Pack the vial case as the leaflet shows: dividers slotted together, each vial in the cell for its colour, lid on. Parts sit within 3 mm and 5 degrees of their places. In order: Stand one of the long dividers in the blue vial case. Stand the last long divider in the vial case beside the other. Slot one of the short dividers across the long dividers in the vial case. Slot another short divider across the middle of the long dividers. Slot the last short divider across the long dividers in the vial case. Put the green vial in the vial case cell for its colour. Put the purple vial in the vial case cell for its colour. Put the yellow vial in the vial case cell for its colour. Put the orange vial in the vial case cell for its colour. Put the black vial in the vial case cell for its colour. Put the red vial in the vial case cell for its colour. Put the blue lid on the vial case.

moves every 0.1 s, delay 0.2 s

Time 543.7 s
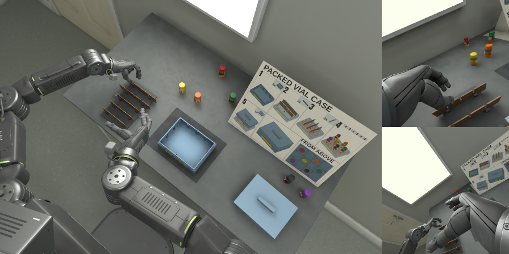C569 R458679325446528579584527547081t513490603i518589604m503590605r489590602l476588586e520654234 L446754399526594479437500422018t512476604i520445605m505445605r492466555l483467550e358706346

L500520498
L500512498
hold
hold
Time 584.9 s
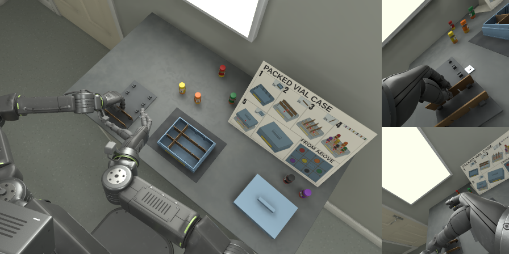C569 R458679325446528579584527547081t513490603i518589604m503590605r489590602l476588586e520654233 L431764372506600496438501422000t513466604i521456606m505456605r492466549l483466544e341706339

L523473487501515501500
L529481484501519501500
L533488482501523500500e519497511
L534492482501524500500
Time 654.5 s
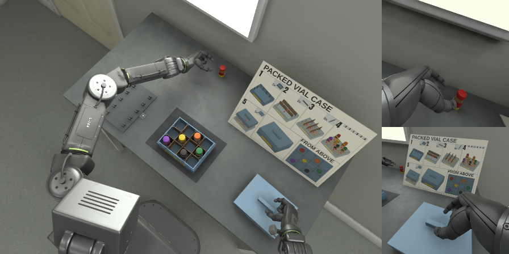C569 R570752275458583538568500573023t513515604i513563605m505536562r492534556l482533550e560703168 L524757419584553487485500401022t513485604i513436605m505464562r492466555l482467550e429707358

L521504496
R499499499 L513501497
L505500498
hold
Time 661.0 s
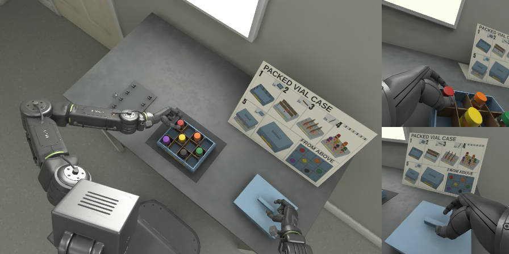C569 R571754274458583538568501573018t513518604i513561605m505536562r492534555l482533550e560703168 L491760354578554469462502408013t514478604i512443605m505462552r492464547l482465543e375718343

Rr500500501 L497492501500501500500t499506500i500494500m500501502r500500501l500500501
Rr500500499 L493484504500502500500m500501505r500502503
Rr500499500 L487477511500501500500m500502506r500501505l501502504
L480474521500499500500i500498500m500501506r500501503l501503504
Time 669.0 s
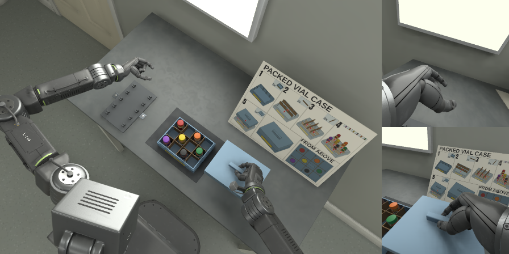C569 R541742305458584536565500576002t513528604i514549605m506536554r492534549l482533545e577694204 L463739398581557487485500401022t513485604i512436605m505464562r492466556l482467550e364701337

R469496514
R475498510500499500500
R481500507
R489501504
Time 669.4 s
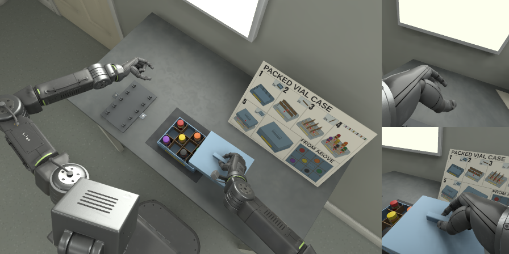C569 R528740312457583535563500577002t513528604i514549605m506536554r492534549l482533545e577692219 L463739398581557487485500401022t513485604i512436605m505464562r492466556l482467550e364701337

hold
hold
hold
hold
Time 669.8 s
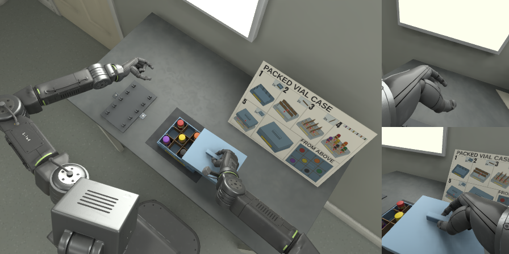C569 R523740315457583535563500578002t513528604i514549605m506536554r492534549l482533545e577692225 L463739398581557487485500401022t513485604i512436605m505464562r492466556l482467550e364701337

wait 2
R495499502
R491500506
R485500511500501500500
R480501514
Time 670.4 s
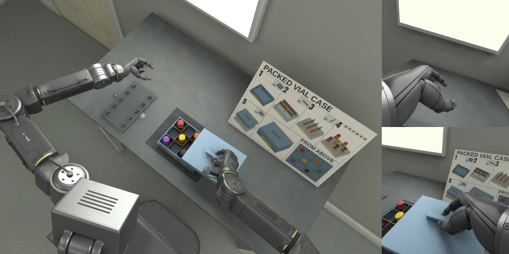C569 R523740315457583535563500578002t513528604i514549605m506536554r492534549l482533545e577692226 L463739398581557487485500401022t513485604i512436605m505464562r492466556l482467550e364701337

R475501518500502500500e490499539
R471501521501502500500e487498544
R468501523501502500500
R467501524500503500500
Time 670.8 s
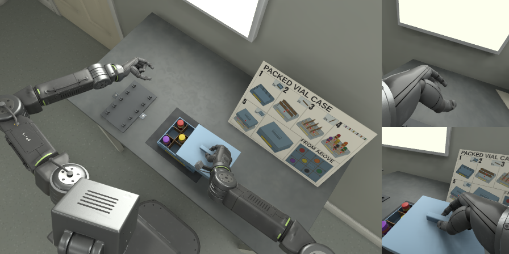C569 R517741320457583535564500577002t513528604i514549605m506536554r492534549l482533545e575692235 L463739398581557487485500401022t513485604i512436605m505464562r492466556l482467550e364701337

R468502523
R470501522500502500500
R475503519500502500500
R479505516499502500500
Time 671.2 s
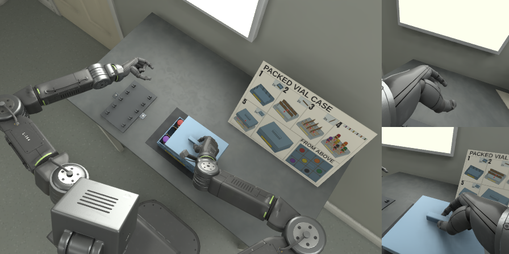C569 R507742328458583536566500575002t513528604i514549605m506536554r492534549l482533545e569692251 L462739398581557487485500401022t513485604i512436605m505464562r492466556l482467550e364701337

R485508513497501500500
R491510509495501500500
R496510506495500500500
R499509504496500500500
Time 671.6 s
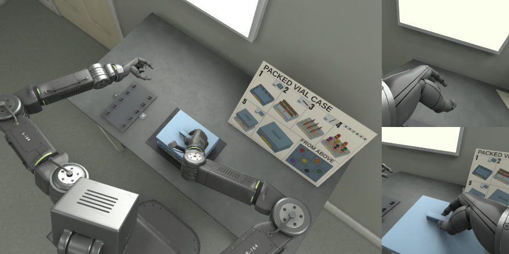C569 R499744335459584536567501574002t513528604i514549605m506536554r492534549l482533545e564694261 L462739398581557487485500401022t513485604i512436605m505464562r492466556l482467550e364701337

hold
hold
hold
hold
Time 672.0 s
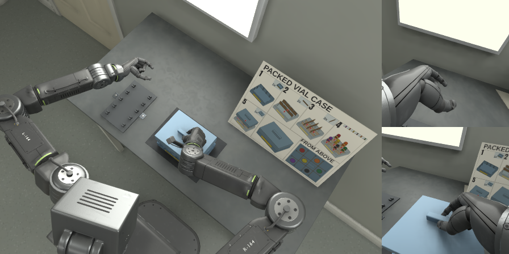C569 R498747337459586531568505574002t513528604i514549605m506536554r492534549l482533545e562695264 L463739398581557487485500401022t513485604i512436605m505464562r492466556l482467550e364701337

hold
hold
hold
hold
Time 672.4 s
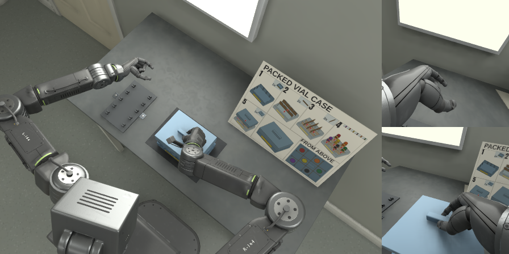C569 R498747337459586531568505574002t513528604i514549605m506536554r492534549l482533545e561695264 L462739398581557487485500401022t513485604i512436605m505464562r492466556l482467550e364701337

R501499498
hold
hold
R500499498
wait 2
R500502498
R500504499499500500500
R500506499
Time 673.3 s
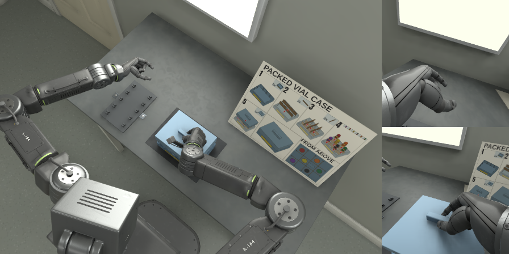C569 R498747337459586531568505574002t513528604i514549605m506536554r492534549l482533545e562695264 L462739398581557487485500401022t513485604i512436605m505464562r492466556l482467550e364701337

R500505499
R500504498
R500503496
R501503494
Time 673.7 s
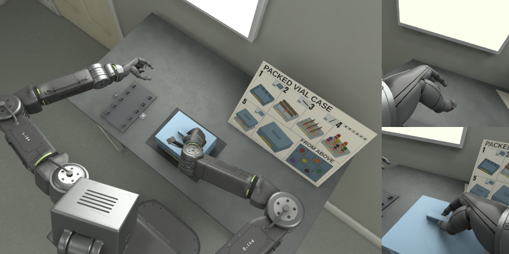C569 R498749337459586530568506574002t513528604i514549605m506536554r492534549l482533545e561696264 L462739398581557487485500401022t513485604i512436605m505464562r492466556l482467550e364701337

R501503494502500500500
R500504494504500500500
R500505496505500500500
R500506497505500500500
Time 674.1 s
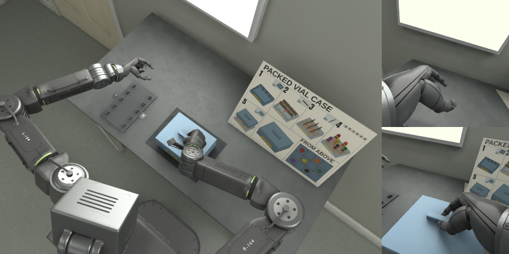C569 R498750336459586531568506574002t513528604i514549605m506536554r492534549l482533545e562697263 L462739398581557487485500401022t513485604i512436605m505464562r492466556l482467550e364701337

R500506497504500500500
R500506497503500500500
R500505498502500500500
hold
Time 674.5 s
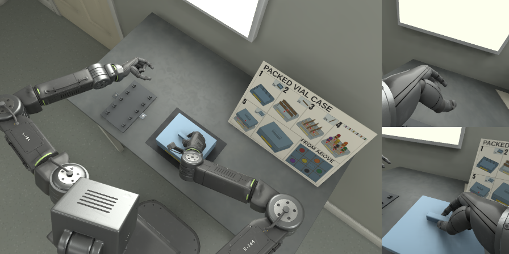C569 R498752335459584535568502574002t513528604i514549605m506536554r492534549l482533545e562699263 L463739398581557487485500401022t513485604i512436605m505464562r492466556l482467550e364701337

hold
hold
R500500499500501500500t502513496i502487495
R500500499500502500500t501505498i501495498
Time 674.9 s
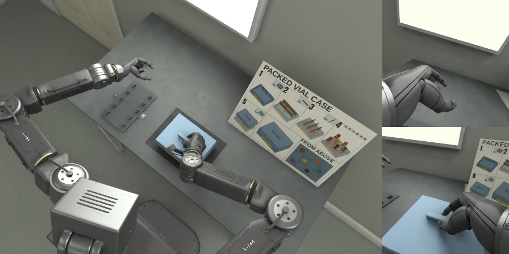C569 R498754335459584537568500574002t514528604i514549605m506536554r492534549l482533545e563701262 L462739398581557487485500401022t513485604i512436605m505464562r492466556l482467550e364701337

Rt500499500i499500500
R500500498500502500500i499501500
Rt499498500i499502500
R500498498t500498500i500502500
R502491497501499500500t500496500i500505500
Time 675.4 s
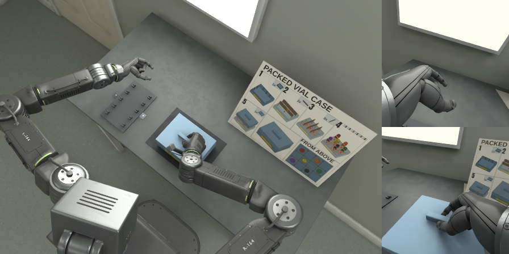C569 R498754335460584537569500572005t514526604i514551606m506536554r492534549l482533545e562701263 L462739398581557487485500401022t513485604i512436605m505464562r492466556l482467550e364701337

R506482494501498500500t499492500i499509500m500500504r500500503l500500501
R518477490502500501500m500500505l500500503e514484480
R531475486503503502500m500500505r500499503e521484468
R545477482505507504500i499502500m500500504r500500502l500500503e526490455
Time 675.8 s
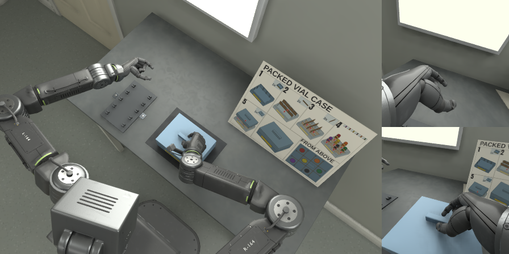C569 R499751334460584538569500573011t514522604i514556606m505536555r492534550l482533545e563700262 L462739398581557487485500401022t513485604i512436605m505464562r492466556l482467550e364701337

R555479480507509505500m500500503r500500502l500500502e528494444
R560482479508510505500
R562483478508511505500r500500502l500500502
R563483478508511505500
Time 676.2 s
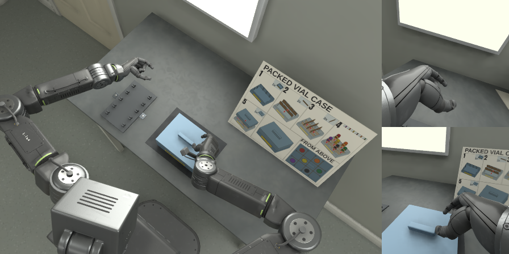C569 R511744330459580544573499568018t513518604i513561606m506536561r492533553l482533548e571696248 L463739398581557487485500401022t513485604i512436605m505464562r492466556l482467550e364701337

R563483478508512505500
R563483478508511505500
R563483478508511505500e502501440
R563483478508511505500e498499444
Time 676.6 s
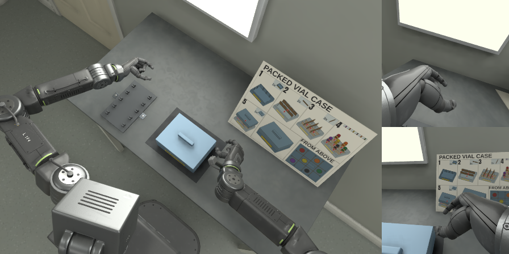C569 R532738323461573556581498559019t513518604i513561606m506536562r492533555l482533550e577696226 L463739398581557487485500401022t513485604i512436605m505464562r492466556l482467550e364701336

R562484479508512505500e496499449
R559485480508511505500
R555486481507510505500
R546488484506509504500
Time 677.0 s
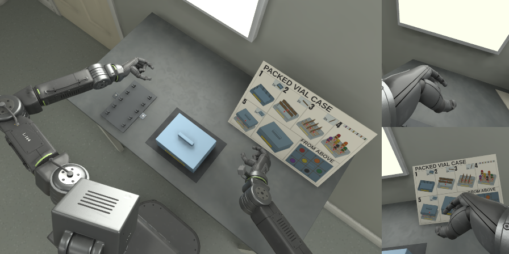C569 R553732316465565567588498548019t513518604i513561606m506536562r492533555l482533550e577696207 L463739398581557487485500401022t513485604i512436605m505464562r492466556l482467550e364701337

R536490487505507503500
R523493491503505502500
hold
hold
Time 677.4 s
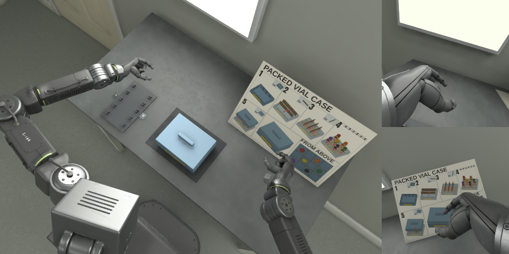C569 R569728311469558575592499538019t513518604i513561606m506536562r492533555l482533550e575697195 L463739398581557487485500401022t513485604i512436605m505464562r492466556l482467550e364701337

hold
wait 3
R499500500
hold
hold
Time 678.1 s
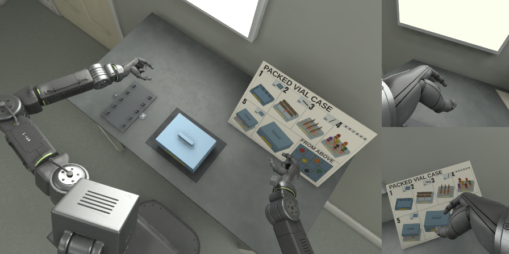C569 R572727310470557576593500536019t513518604i513561606m506536562r492533555l482533550e574697194 L463739398581557487485500401022t513485604i512436605m505464562r492466556l482467550e364701337

hold
hold
hold
hold
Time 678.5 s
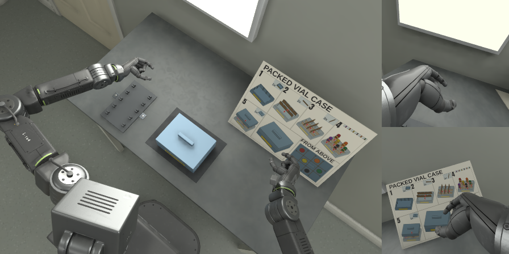C569 R572727310470557576593500536019t513518604i513561606m506536562r492533555l482533550e574697194 L463739398581557487485500401022t513485604i512436605m505464562r492466556l482467550e364701337

hold
hold
hold
hold
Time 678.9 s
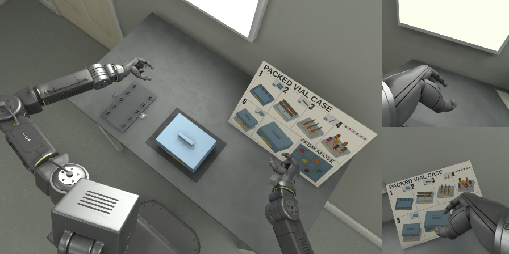C569 R572727310470557576593500536019t513518604i513561606m506536562r492533555l482533550e574697194 L463739398581557487485500401022t513485604i512436605m505464562r492466556l482467550e364701337

done
